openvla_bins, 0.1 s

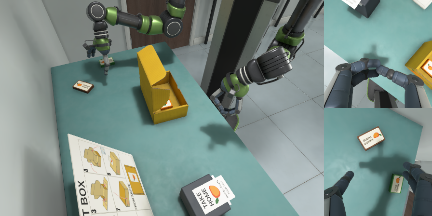R -314 -221 941, -38 56 74, -64 -73 22, 111, tips 0 -65 145, 12 64 147, -12 64 147. L 221 17 706, -21 80 56, -82 -45 34, 0, tips 0 5 128, 12 -4 130, -12 -3 130. Base. Camera 714, 2 -62 -78

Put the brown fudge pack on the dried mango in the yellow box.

115 135 127 121 123 115 227 128 128 128 128 128 128 128 128 128 128 128 128 128 128 128 0 128 128 128 128 128 128 128 128 128 128 128 128
